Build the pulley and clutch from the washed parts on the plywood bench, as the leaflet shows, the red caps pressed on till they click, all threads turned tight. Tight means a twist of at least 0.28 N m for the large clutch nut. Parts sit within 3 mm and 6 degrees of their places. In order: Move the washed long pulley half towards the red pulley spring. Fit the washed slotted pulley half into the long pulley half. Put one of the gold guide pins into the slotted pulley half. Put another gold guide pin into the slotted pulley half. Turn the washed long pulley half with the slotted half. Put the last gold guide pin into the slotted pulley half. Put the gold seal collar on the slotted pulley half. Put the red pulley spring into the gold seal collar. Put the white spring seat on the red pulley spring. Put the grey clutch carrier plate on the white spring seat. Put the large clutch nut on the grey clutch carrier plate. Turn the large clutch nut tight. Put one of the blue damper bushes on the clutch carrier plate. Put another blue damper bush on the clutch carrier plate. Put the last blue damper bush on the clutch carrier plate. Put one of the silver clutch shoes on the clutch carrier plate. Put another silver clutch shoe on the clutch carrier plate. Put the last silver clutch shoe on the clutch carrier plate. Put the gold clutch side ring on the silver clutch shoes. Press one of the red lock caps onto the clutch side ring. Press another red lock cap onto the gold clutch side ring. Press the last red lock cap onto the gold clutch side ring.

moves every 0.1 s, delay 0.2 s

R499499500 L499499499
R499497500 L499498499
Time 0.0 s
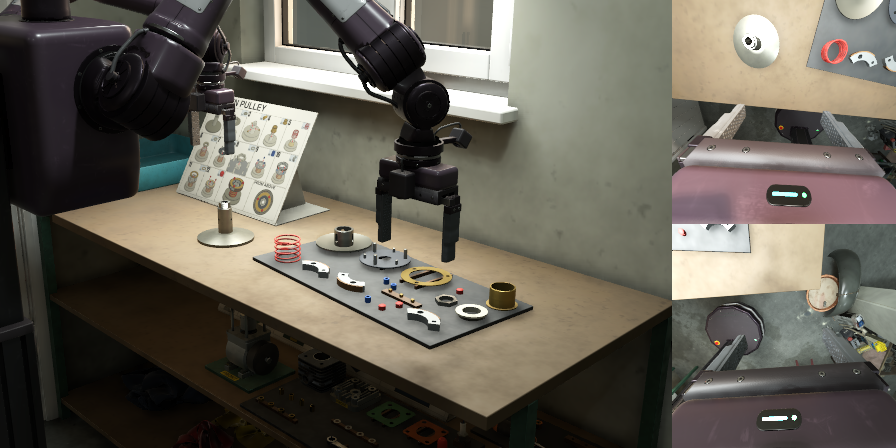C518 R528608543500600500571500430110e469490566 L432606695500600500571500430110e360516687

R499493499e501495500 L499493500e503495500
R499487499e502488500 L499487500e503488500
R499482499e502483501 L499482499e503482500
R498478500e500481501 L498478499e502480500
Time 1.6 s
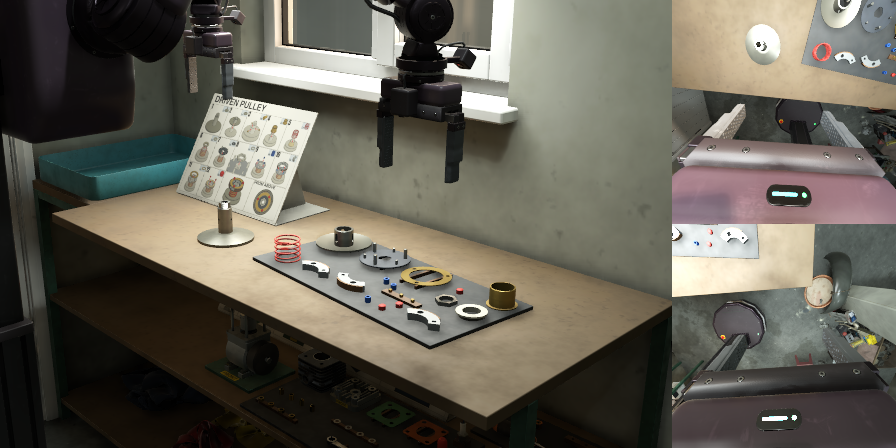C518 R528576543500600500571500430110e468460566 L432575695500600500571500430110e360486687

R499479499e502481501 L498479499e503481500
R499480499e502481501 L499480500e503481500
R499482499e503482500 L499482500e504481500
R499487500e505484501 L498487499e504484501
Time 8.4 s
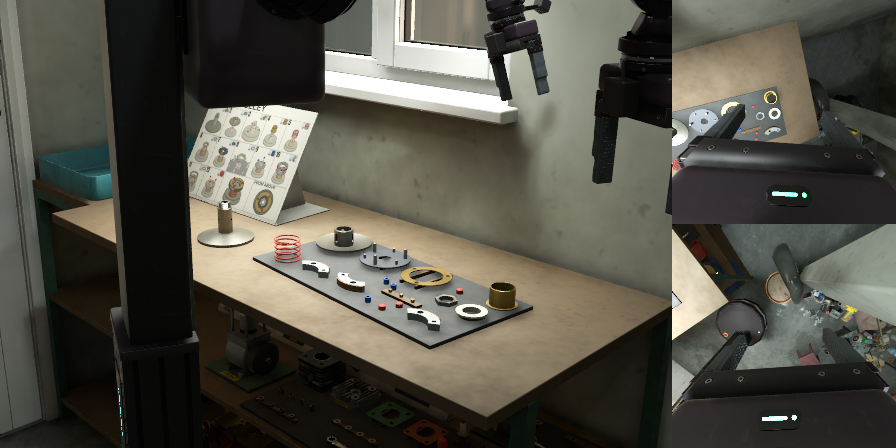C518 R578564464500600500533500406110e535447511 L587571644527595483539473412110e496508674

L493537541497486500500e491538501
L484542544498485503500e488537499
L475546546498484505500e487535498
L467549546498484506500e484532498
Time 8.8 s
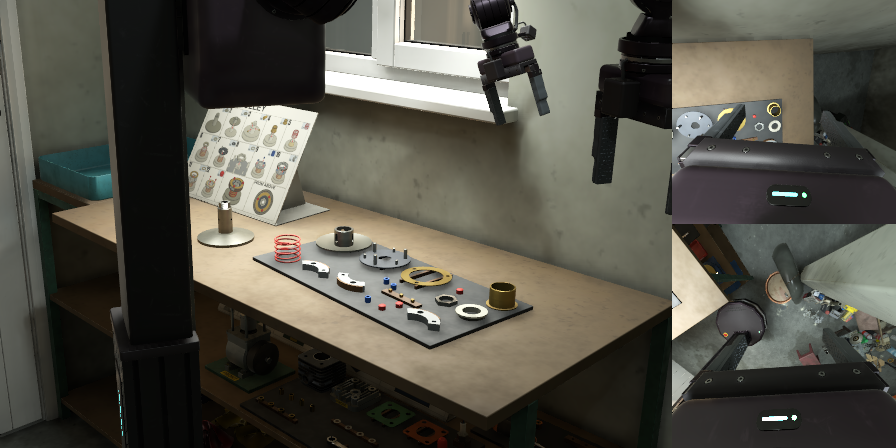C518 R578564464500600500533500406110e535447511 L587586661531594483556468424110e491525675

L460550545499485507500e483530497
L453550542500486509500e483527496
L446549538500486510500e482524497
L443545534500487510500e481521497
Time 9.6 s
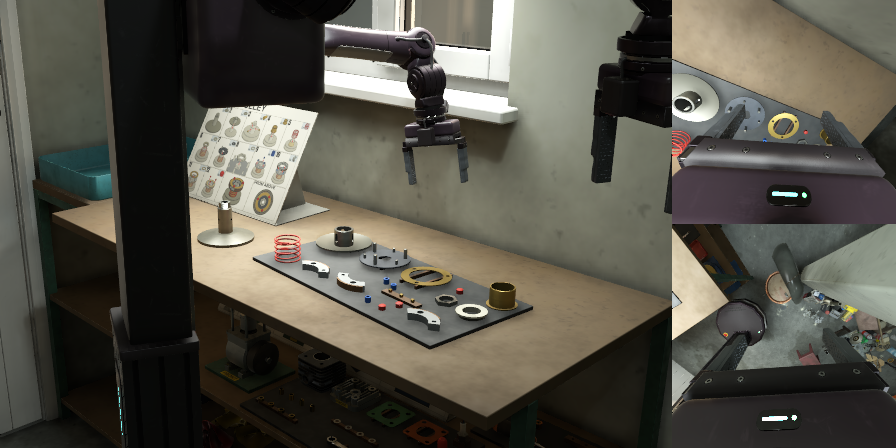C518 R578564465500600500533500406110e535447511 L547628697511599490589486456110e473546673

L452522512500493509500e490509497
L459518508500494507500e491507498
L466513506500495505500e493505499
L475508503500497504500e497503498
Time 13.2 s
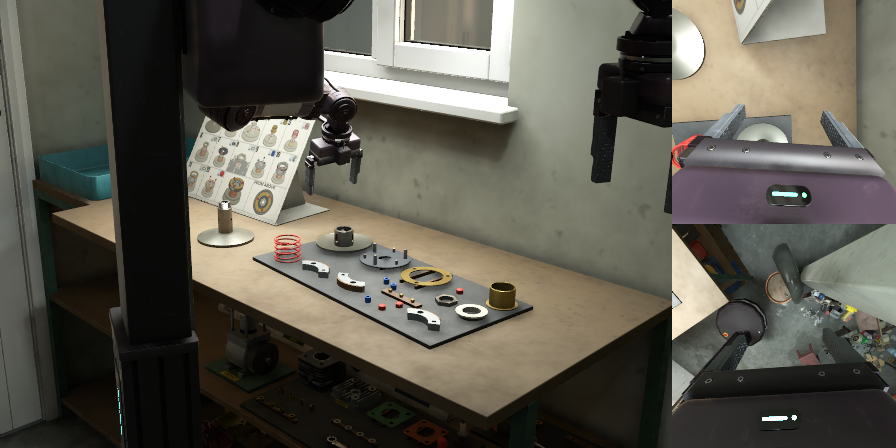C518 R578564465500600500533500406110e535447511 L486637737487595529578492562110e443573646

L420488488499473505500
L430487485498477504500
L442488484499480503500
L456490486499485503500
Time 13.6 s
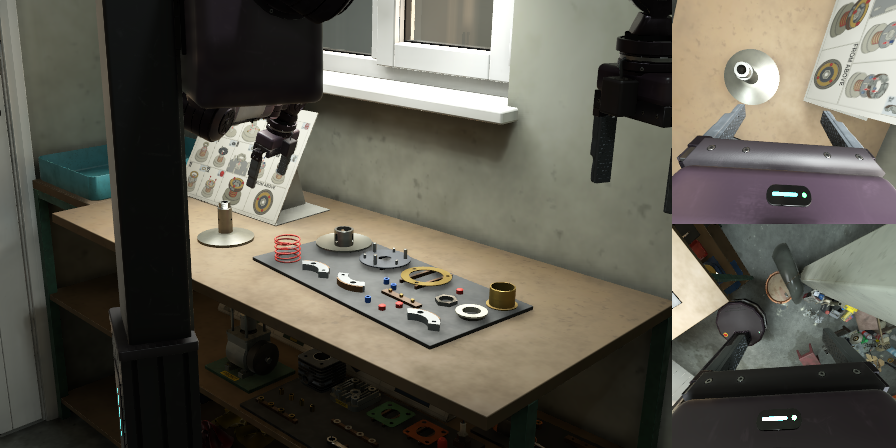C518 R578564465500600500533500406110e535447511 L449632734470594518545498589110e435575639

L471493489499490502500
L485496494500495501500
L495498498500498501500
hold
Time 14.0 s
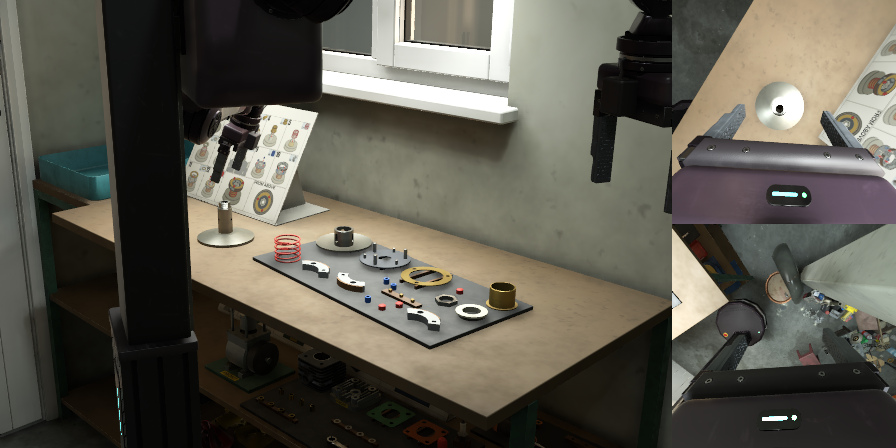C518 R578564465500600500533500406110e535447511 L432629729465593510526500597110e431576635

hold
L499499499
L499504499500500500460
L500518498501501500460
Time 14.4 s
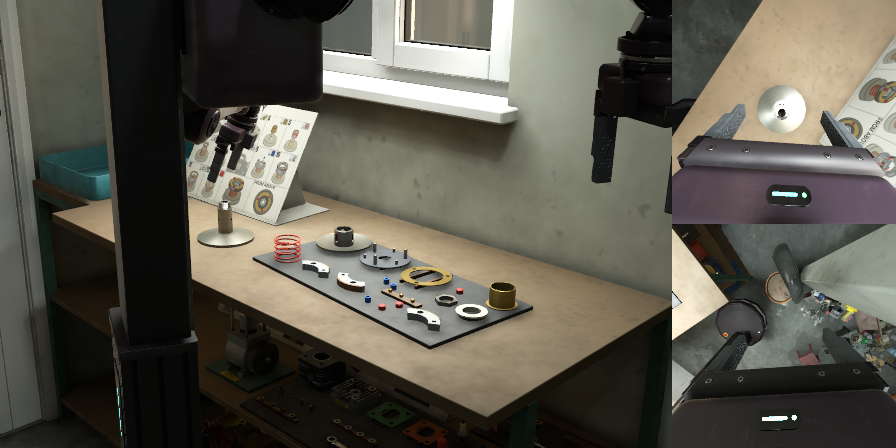C518 R578564465500600500533500406110e535447511 L432629729464593509525500597110e431575636

L501527498501501500460
L500524498
L500516499
L500509499500500499463
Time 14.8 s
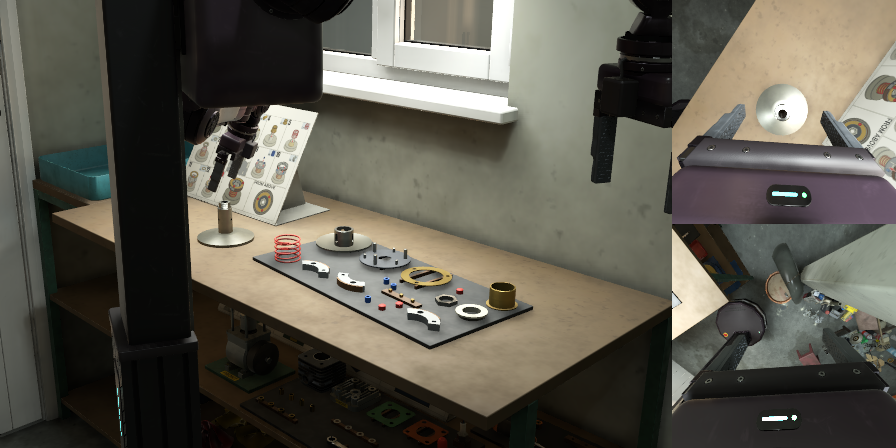C518 R578564465500600500533500406110e535447511 L432637729463593510526500597106e431575636

L500504499
L500501499
hold
hold
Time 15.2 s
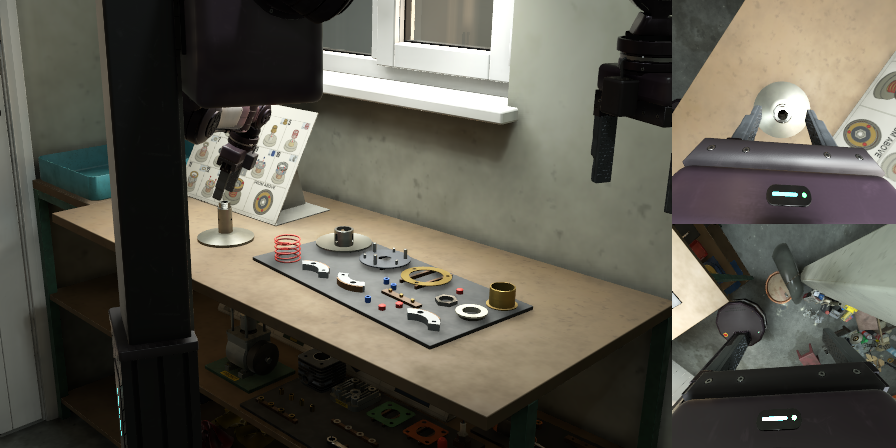C518 R578564465500600500533500406110e535447511 L432641729464593510526500597062e432575636

L500513499
L500525499
L499527499501499501500
L499522499
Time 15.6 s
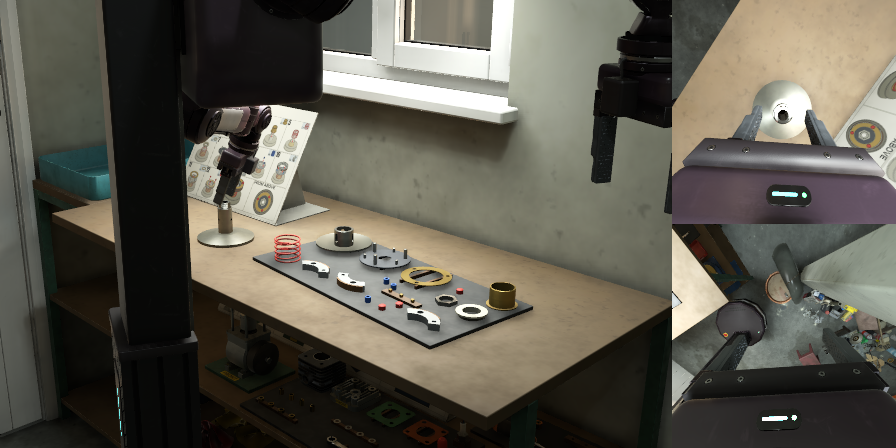C518 R578564465500600500533500406110e535447511 L432647728464593510526500597062e432575637

L499514498500500500500
L500506499
hold
hold
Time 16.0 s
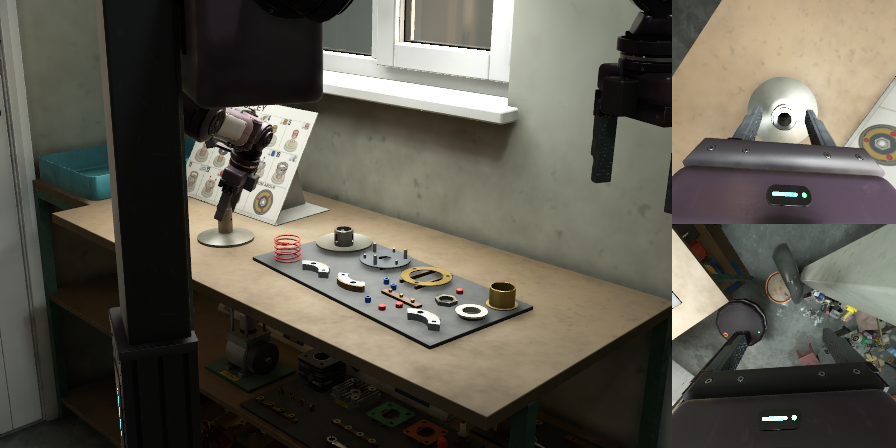C518 R578564465500600500533500406110e535447511 L432654728463593510525500597062e433575639

L499499499500500500460
L499500499500500500460
L499499499500500500460
L500499499
hold
L499499499500500500460
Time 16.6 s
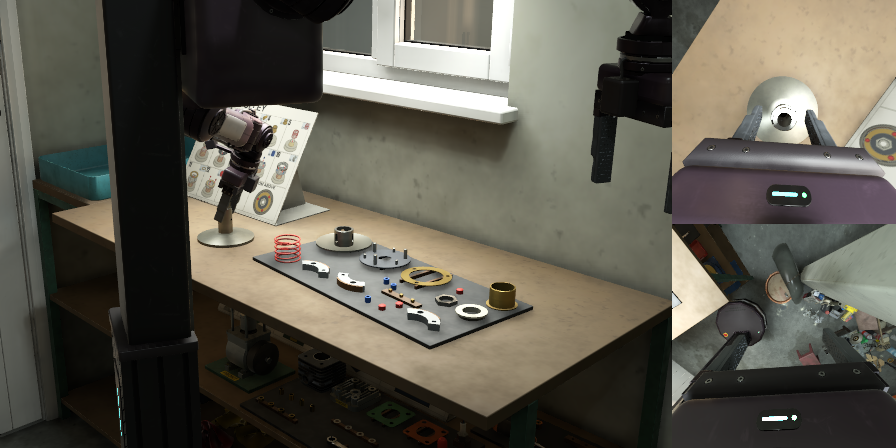C518 R578564465500600500533500406110e535447511 L432654728463593510525500597055e433575639

L499499500501500500467
hold
L499498500
L499492499
L499485499
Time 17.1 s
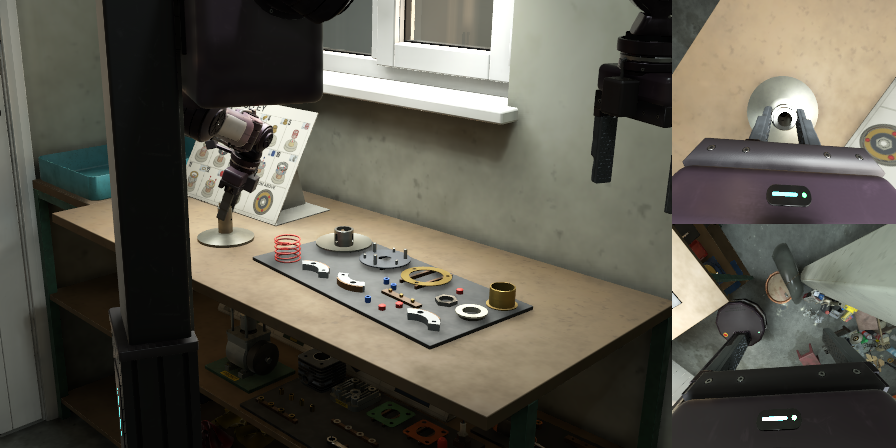C518 R578564465500600500533500406110e535447511 L432654728463593510525500597033e433575639

L500483500
L500486499500500500500
L500491498
hold
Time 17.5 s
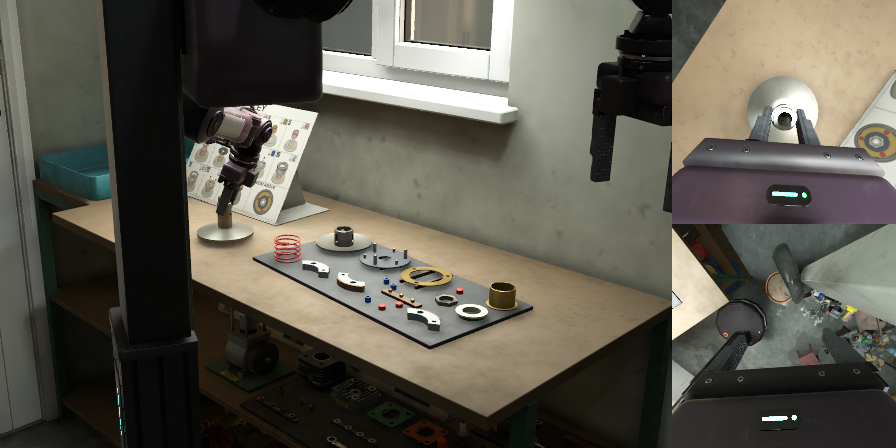C518 R578564465500600500533500406110e535447511 L432650729464593510525500597033e432575638

hold
hold
L500483497
L501471495500499500500
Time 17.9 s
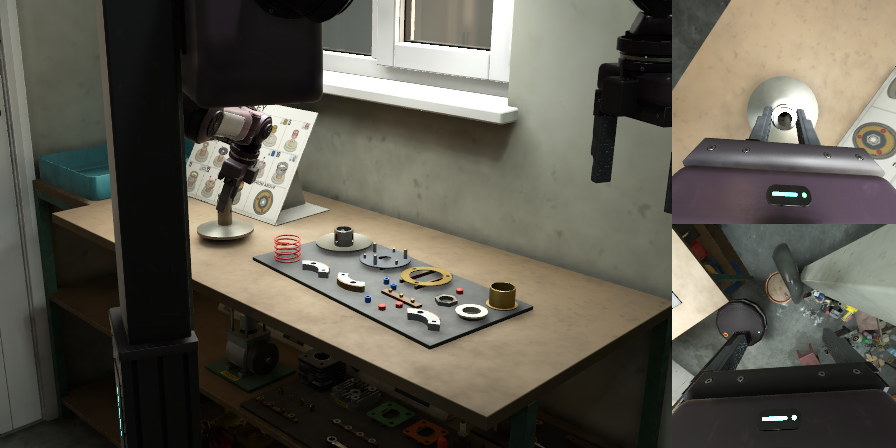C518 R578564465500600500533500406110e535447511 L432649728464593510525500597033e432575638

L501476494
L501488492501498500500
L502494483500495500500
L504495475500493501500
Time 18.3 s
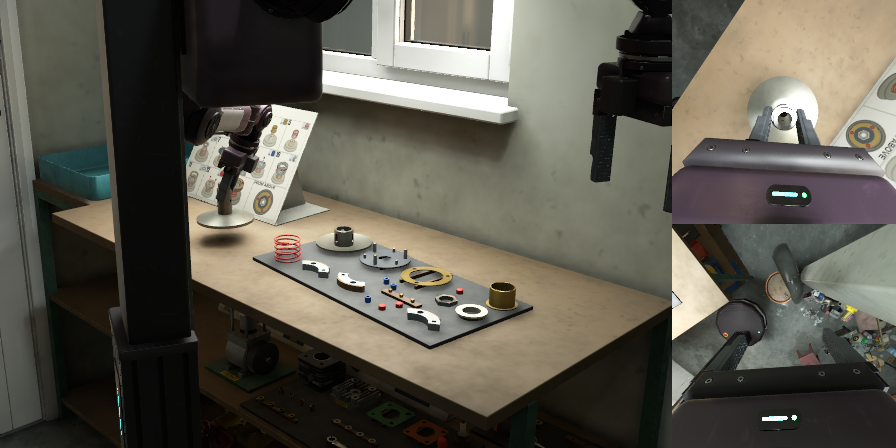C518 R578564465500600500533500406110e535447511 L432641727464593509524500597033e431576634

L504496471500492501500
L504496472500493500500
L503497481500496500500
L501501491500498500500
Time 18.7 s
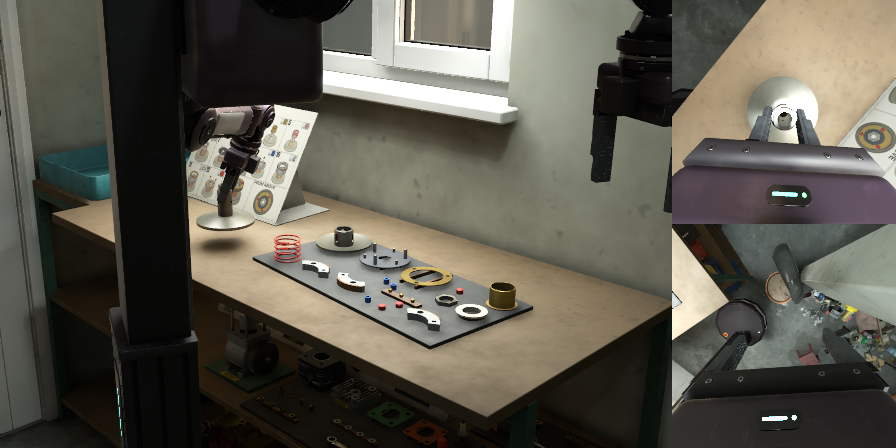C518 R578564465500600500533500406110e535447511 L434641717462593505514500599033e430577626

L500510496500499500500
L500518496500499500500
L500520497
L500517498
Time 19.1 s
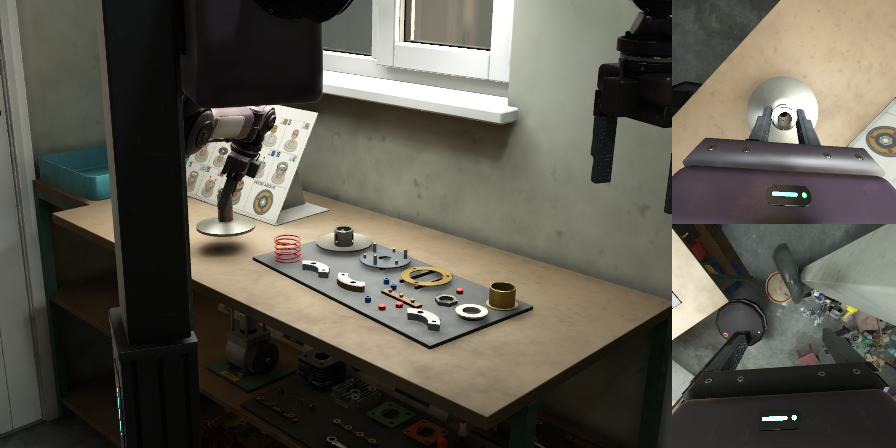C518 R578564465500600500533500406110e535447511 L435645713463593504511500599033e430578625

L500510499
L500504499
hold
L500498499
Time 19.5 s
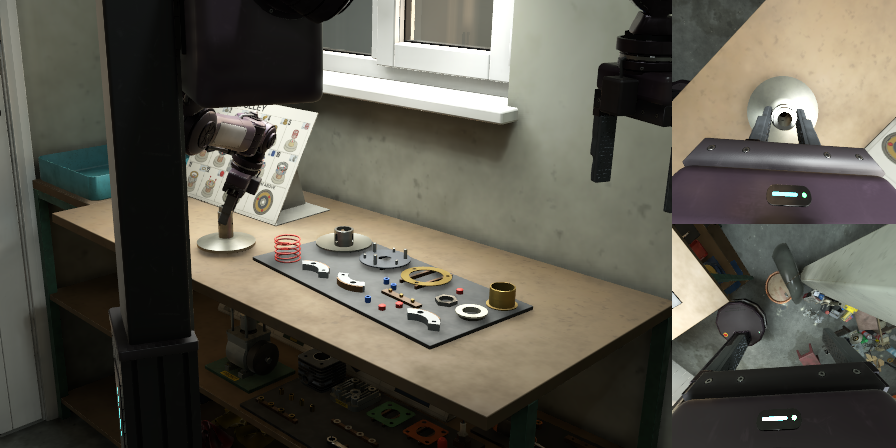C518 R578564465500600500533500406110e535447511 L435652713463593504510500599033e431578626

L500500499
L500504499500500500521
hold
hold
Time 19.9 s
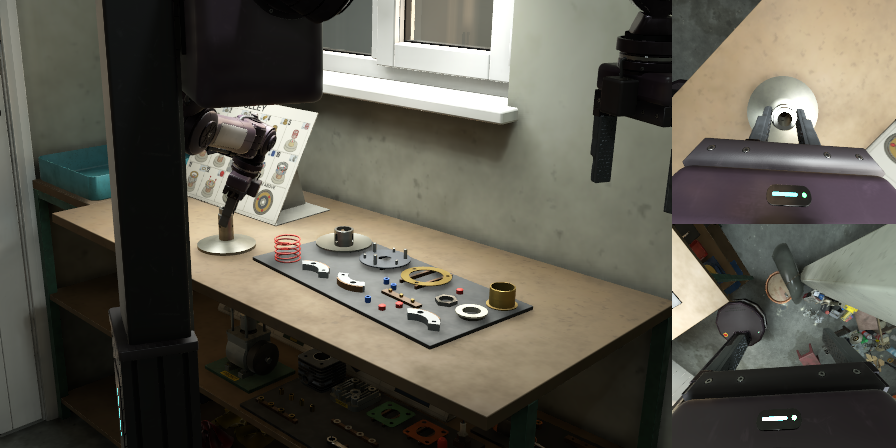C518 R578564465500600500533500406110e535447511 L435654713463593504510500599033e431578627

hold
hold
L499500498
hold
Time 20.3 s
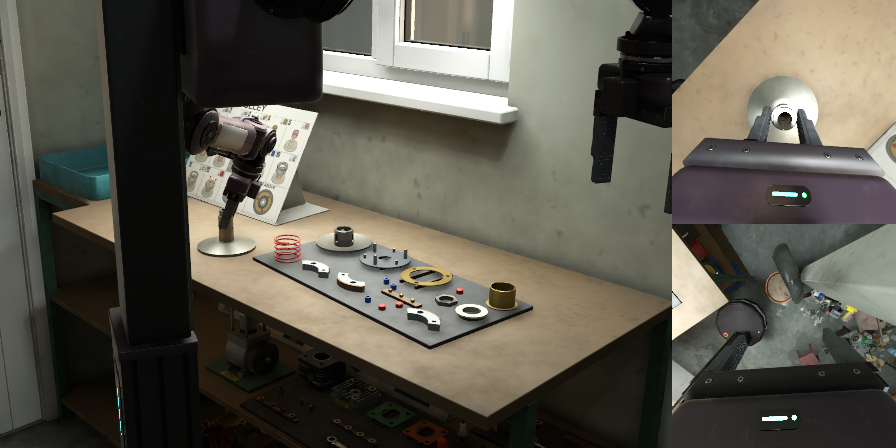C518 R578564465500600500533500406110e535447511 L435654713463593504510500599051e431578627

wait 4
L499500500
hold
hold
hold
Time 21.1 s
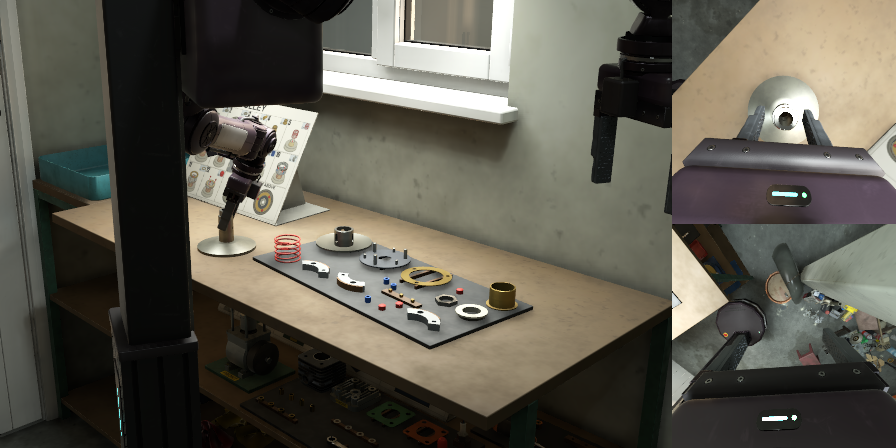C518 R578564465500600500533500406110e535447511 L435654712463593504510500599054e431578627

L499478499
L500459499
L502462499
L505474498500500500503
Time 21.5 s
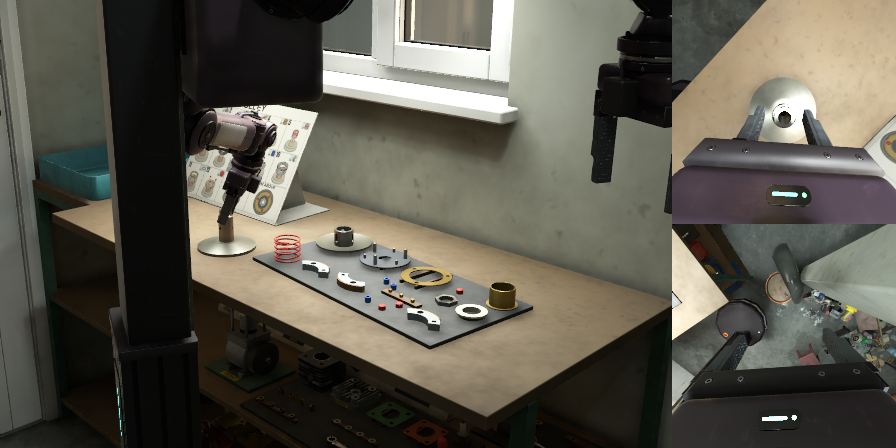C518 R578564465500600500533500406110e535447511 L435645713463593504510500599054e430578625

L508485498
L512493499500501501510
L521498500
L531500499500502500514
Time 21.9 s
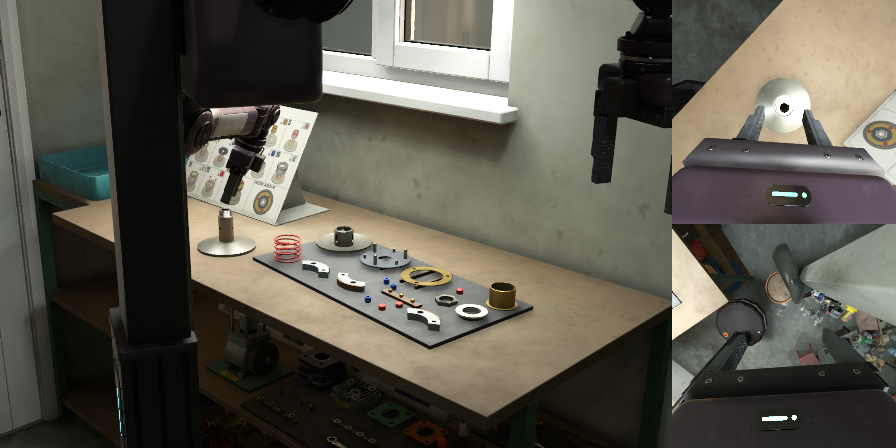C518 R578564465500600500533500406110e535447511 L439638712462592504511500599055e429578625

L540502498500503499500
L546504497500503499500
L549504497500503500500
L549504497500504500500
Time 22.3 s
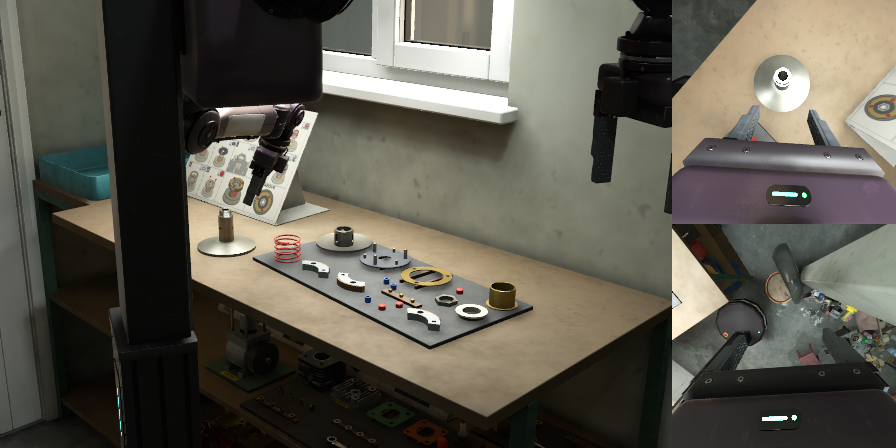C518 R578564465500600500533500406110e535447511 L456639711463593506515500599069e433578629

L548504497500503500500
L548504497500503499500
L549504497500504499500
L548504498500504499500
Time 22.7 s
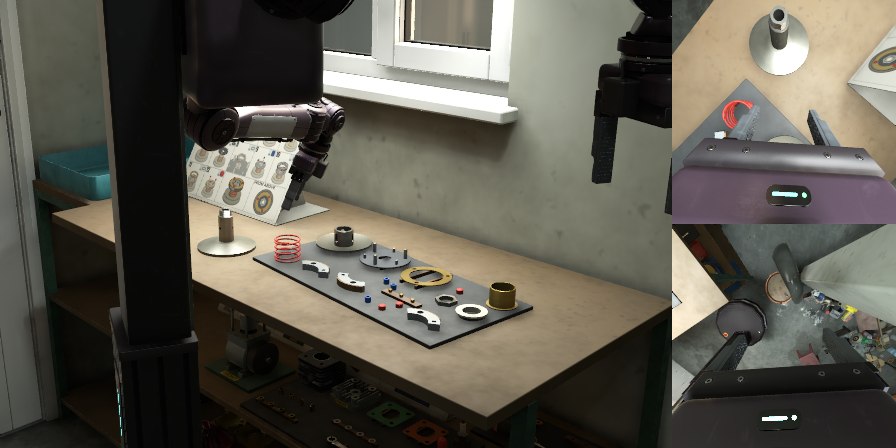C518 R578564465500600500533500406110e535447511 L478641710463592508520500598069e442578636

L544505498500503499500
L539508498500502500500
L527511498500502500500
L515513498
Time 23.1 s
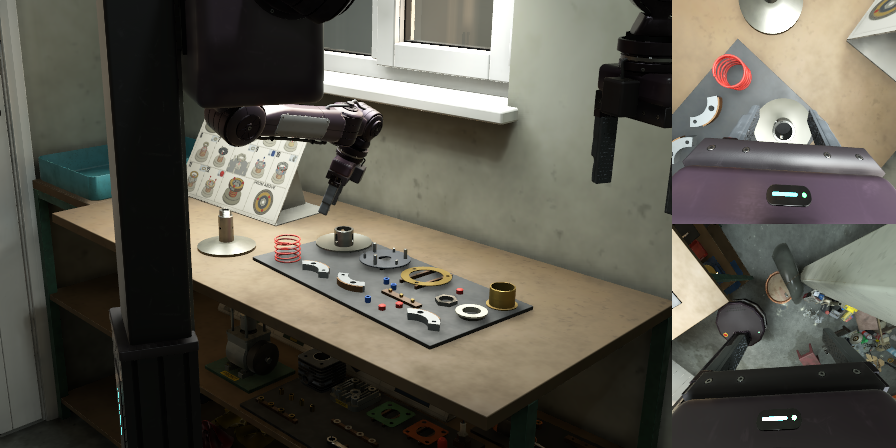C518 R578564465500600500533500406110e535447511 L497644709463592509524500597069e454577642

L507512498
L502509499
L500507500
L500504500
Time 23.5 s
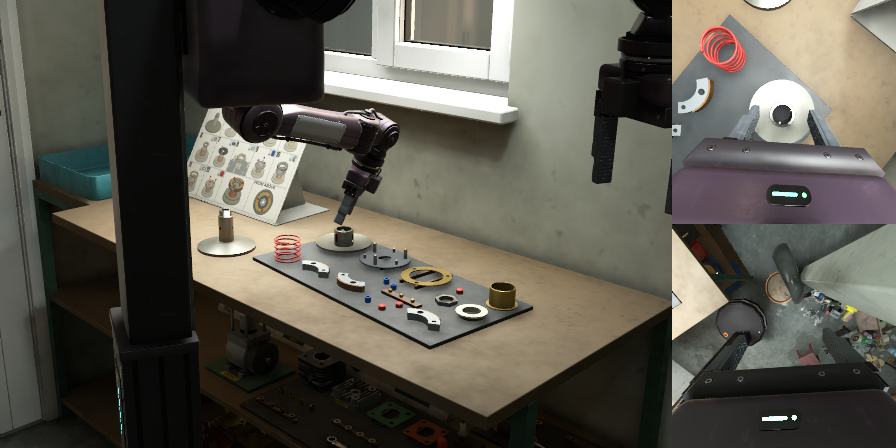C518 R578564465500600500533500406110e535447511 L502650709463592509525500597069e459576643

L499502499
hold
hold
L499499500
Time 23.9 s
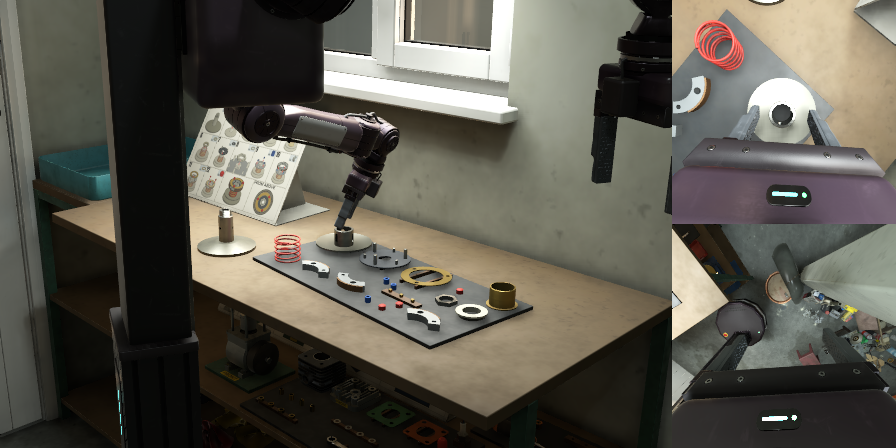C518 R578564465500600500533500406110e535447511 L502651709463592509525500597069e460576643

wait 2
L500509499
L500518498500501499500
L499519498
L500514499
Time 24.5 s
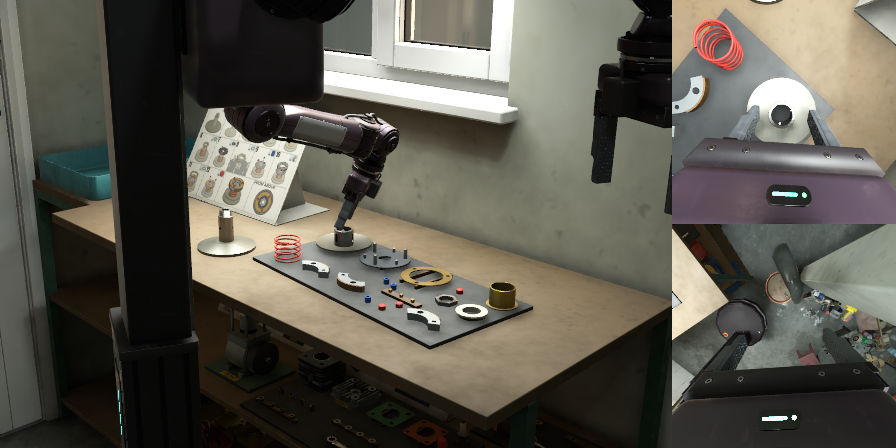C518 R578564465500600500533500406110e535447511 L502654709463593509525500597069e461576643

L500508499
L499504499e501498503
hold
L498500499
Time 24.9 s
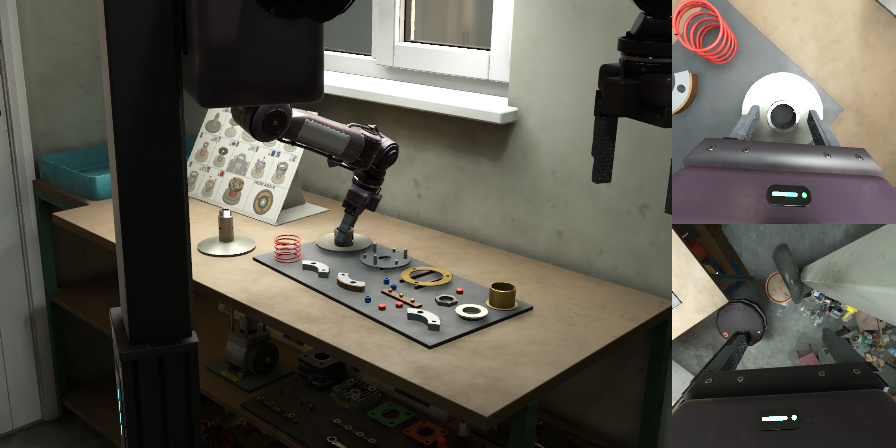C518 R578564465500600500533500406110e535447511 L503660709464593510526500597069e463575644

hold
L499499499500500500460
L499499500500500500460
L499499500500500500460
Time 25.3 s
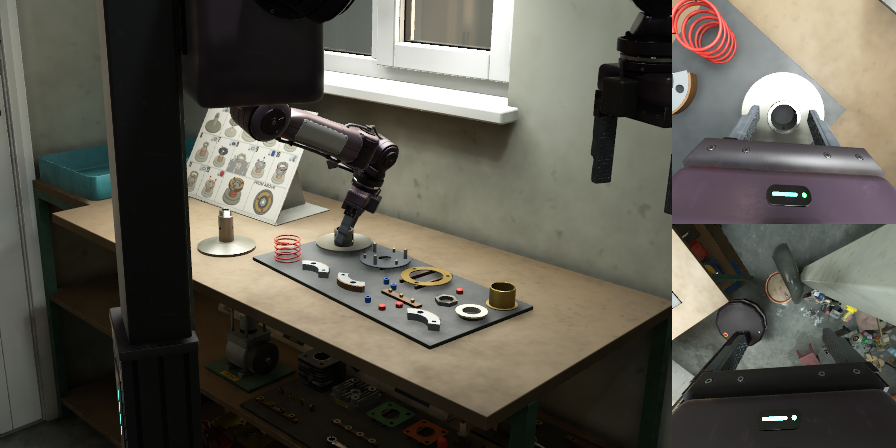C518 R578564465500600500533500406110e535447511 L502660709464593510526500597069e462575644

hold
hold
L499499499500500500460
L499499499500500500460
L500499499500500500490
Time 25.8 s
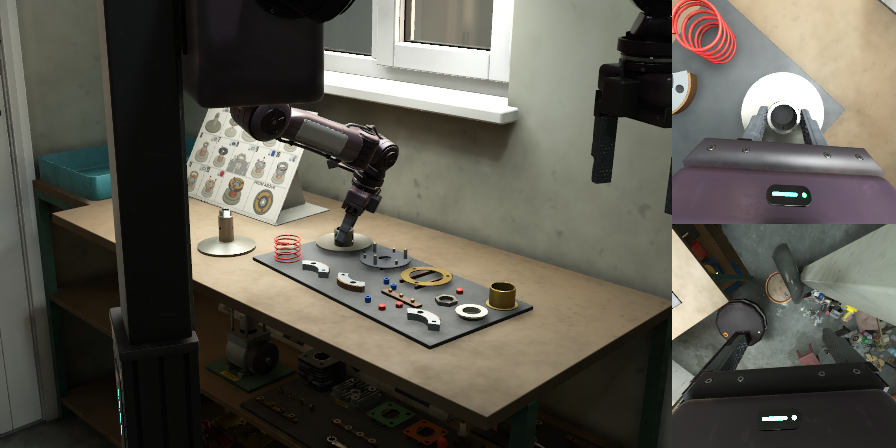C518 R578564465500600500533500406110e535447511 L502660709464593510526500597044e462575644

L500498499500500500490
L499492499500500500490
L499485499
L499485500
L500488500
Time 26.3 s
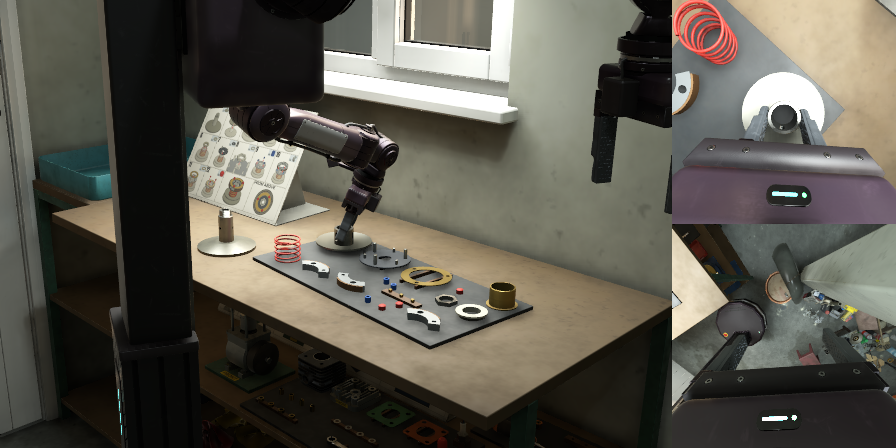C518 R578564465500600500533500406110e535447511 L502658709464593509526500597044e461576643

hold
L500496499
hold
hold
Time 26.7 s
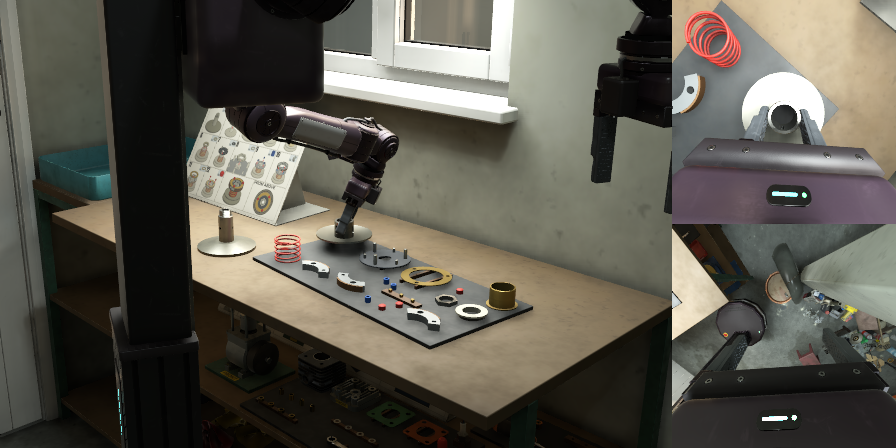C518 R578564465500600500533500406110e535447511 L502655709464593510526500597044e460576643

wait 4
L499497499
hold
hold
L499477499
L497458499
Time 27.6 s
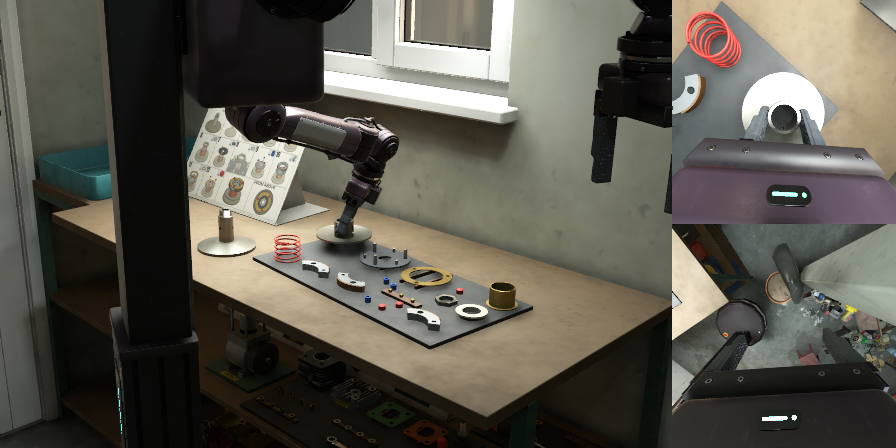C518 R578564465500600500533500406110e535447511 L502655709464593510526500597044e460576643

L493462499501499500500
L487477499
L477485500500499500500
L468488502500498500500
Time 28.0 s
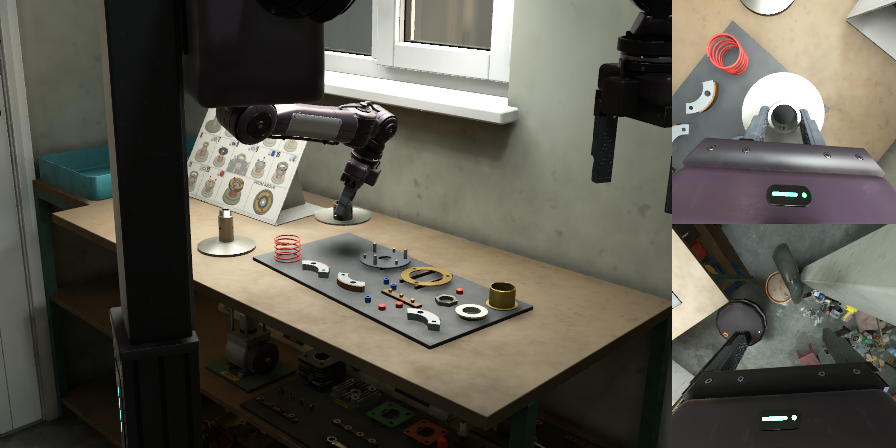C518 R578564465500600500533500406110e535447511 L500642708464593510525500597044e454577642

L457491501500498500500
L450490501500498500500
L446490501500498500500
L447489502500497501500
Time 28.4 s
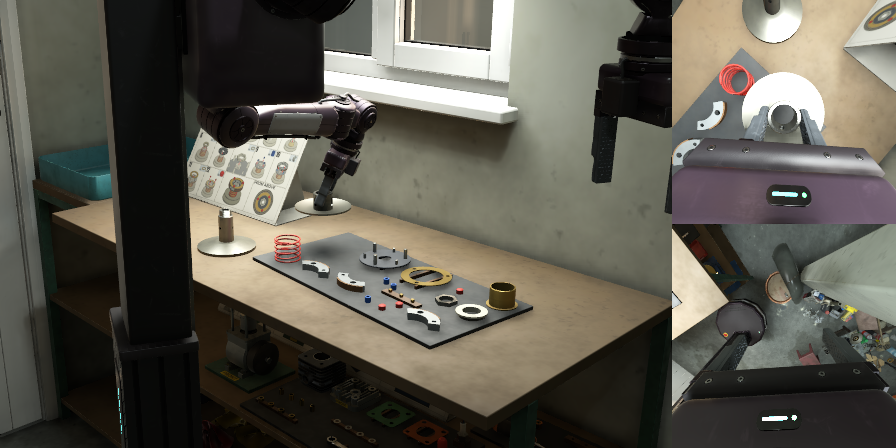C518 R578564465500600500533500406110e535447511 L485638710464593509523500597044e442578636

L447489502500497501500
L448490502
L447490501500498500500
L448490501501497500500
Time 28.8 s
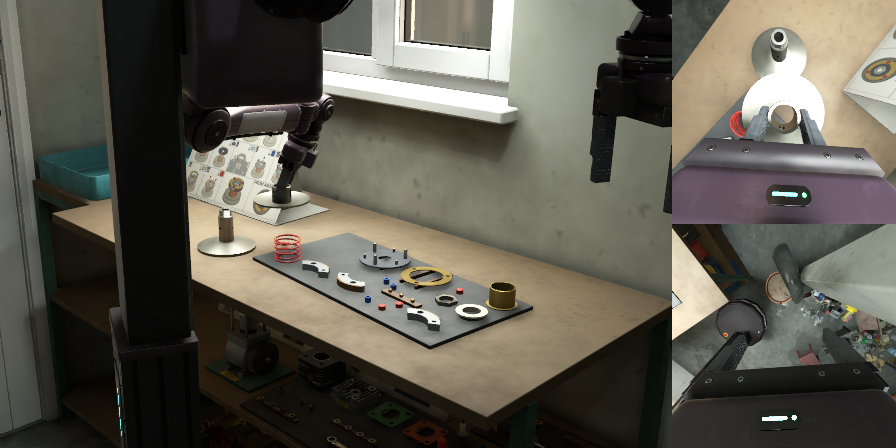C518 R578564465500600500533500406110e535447511 L461634711464593507519500598044e433578629

L454494501
L463498501500498501500
L476504500
L487507500
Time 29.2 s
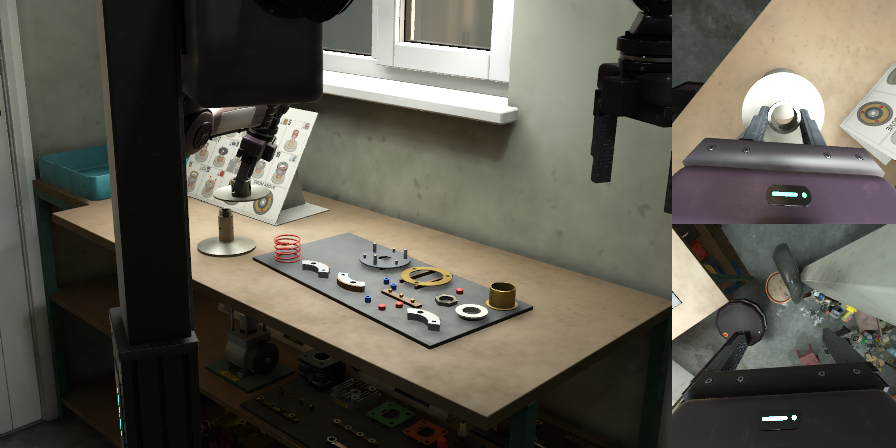C518 R578564465500600500533500406110e535447511 L440632712464593507516499599044e428578623

L495508500
L498507499
L499505499
L499502499
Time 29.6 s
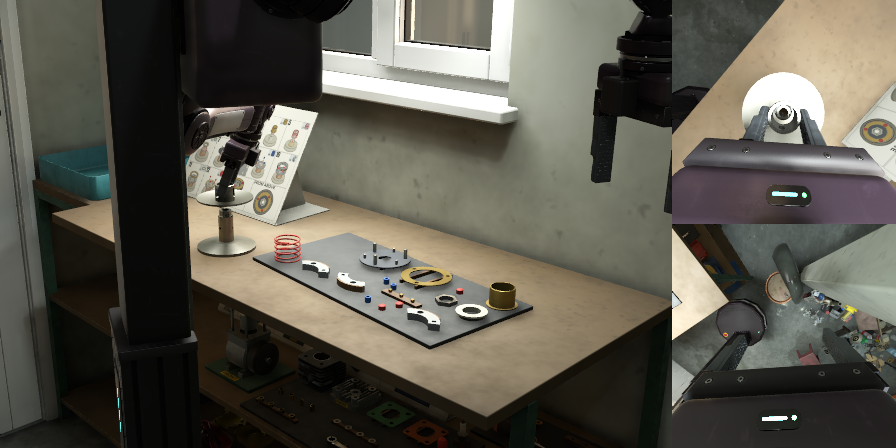C518 R578564465500600500533500406110e535447511 L435636712463593506516500599044e428578623

hold
L500498499
hold
hold
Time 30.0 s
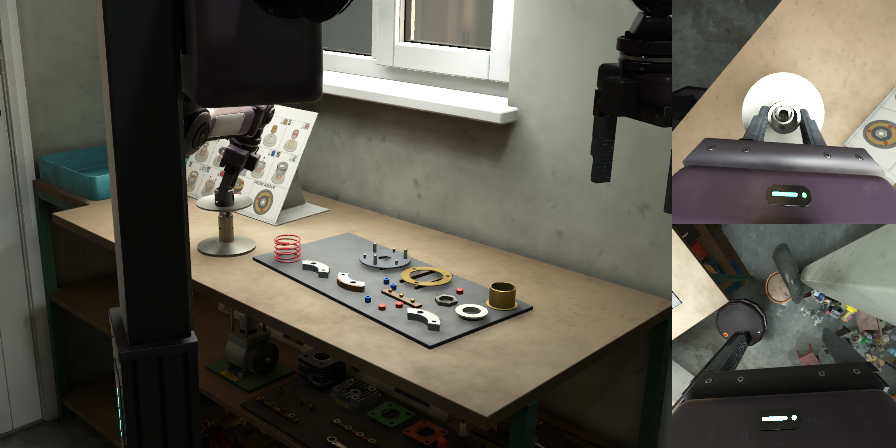C518 R578564465500600500533500406110e535447511 L434638713463593506516500599044e429578623

L500507499
L500515499
L500513499
L500506499
L500502498
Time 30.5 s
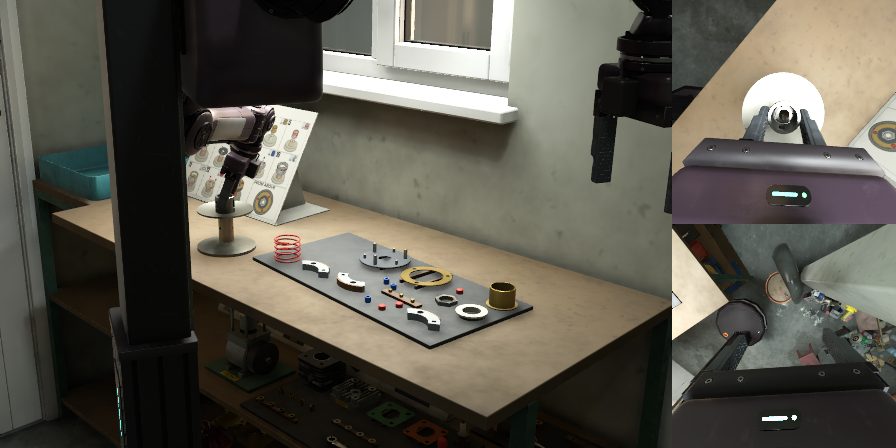C518 R578564465500600500533500406110e535447511 L435643713463593506516500599044e429578624

L499500499
L499499499
hold
hold
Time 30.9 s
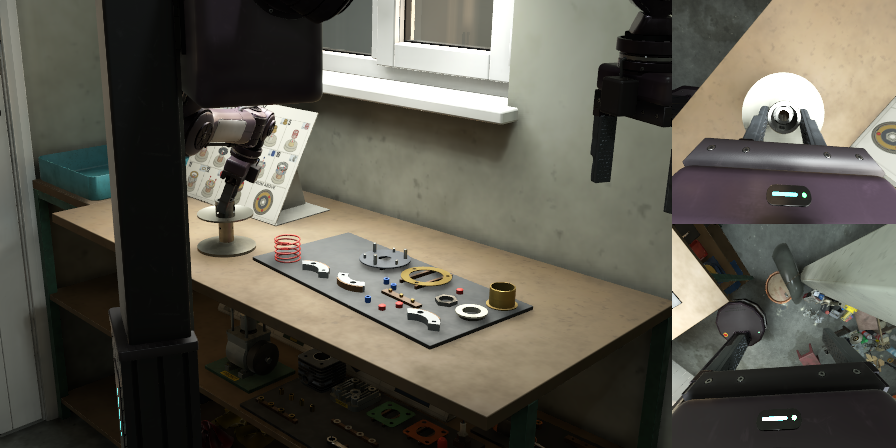C518 R578564465500600500533500406110e535447511 L435644713463593506516500599044e430578624

L500514499
L500530499e503500507
L500530499e502499508
L500523499500500500513
L500512499
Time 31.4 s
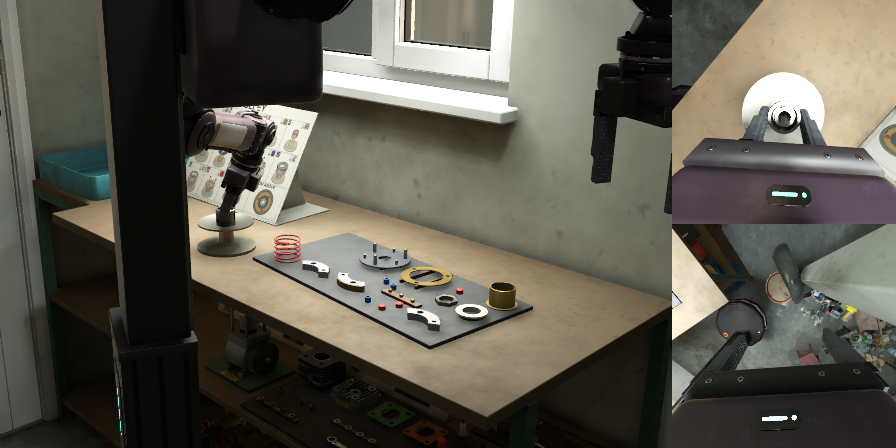C518 R578564465500600500533500406110e535447511 L435653713463593506515500599044e431578626

hold
hold
hold
hold
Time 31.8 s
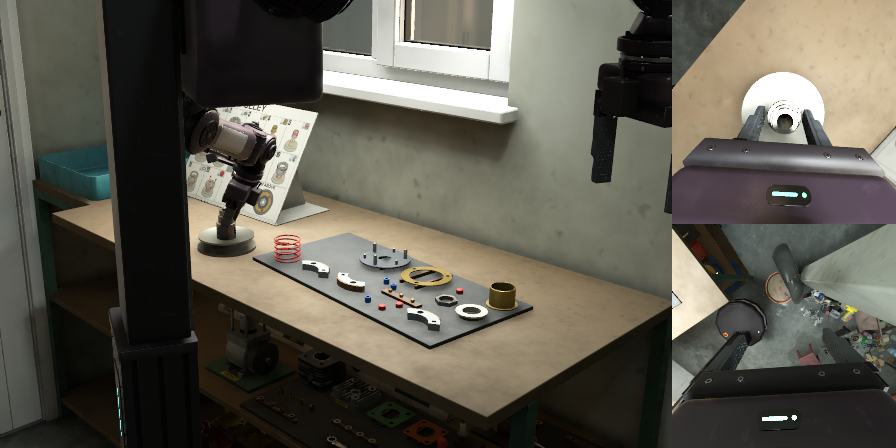C518 R578564465500600500533500406110e535447511 L435658713463593506515500599057e431578627

hold
hold
L499479499
L499459499
L499451499
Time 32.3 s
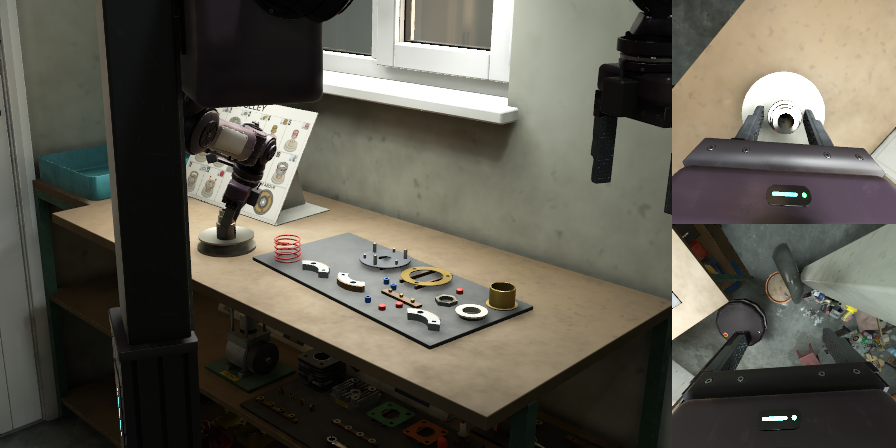C518 R578564465500600500533500406110e535447511 L435655713463593506515500599057e431578626

L499455498
L499472499
hold
L499499500
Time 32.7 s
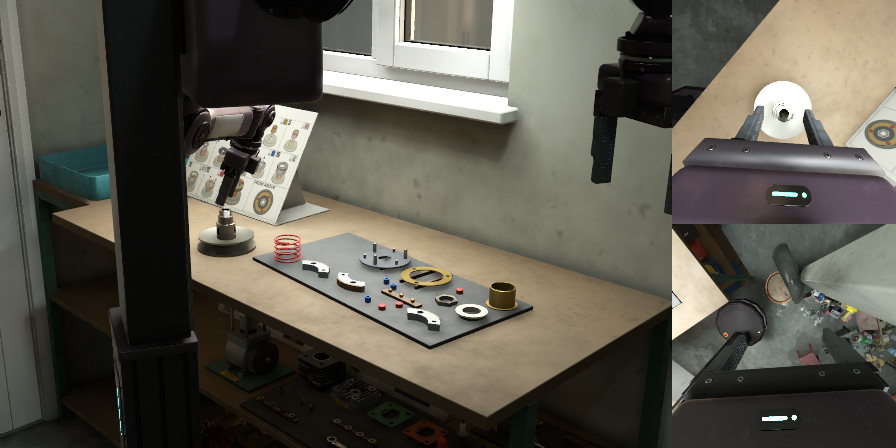C518 R578564464500600500533500406110e535447511 L435637712463593506516499599057e428578623

hold
hold
hold
hold
L501499500500502500500
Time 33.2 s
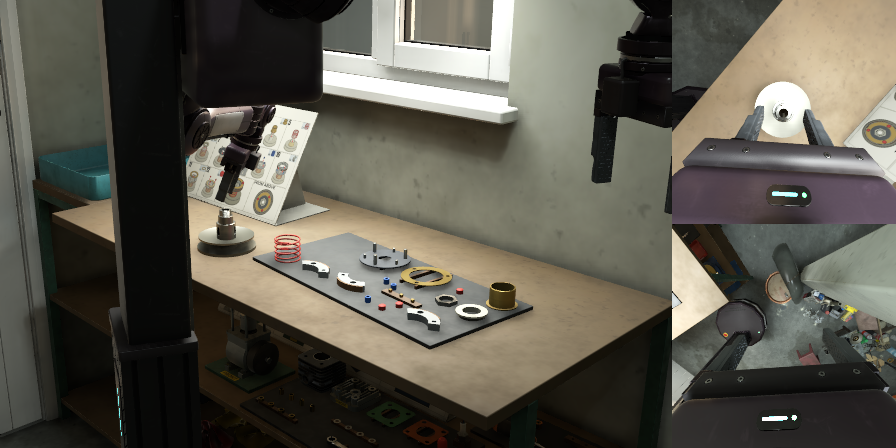C518 R578564465500600500533500406110e535447511 L435637712463593506515500599057e428577623

L503499502500504500500
L506499503499507500500
L510499504499510500500
L513499505499513500500
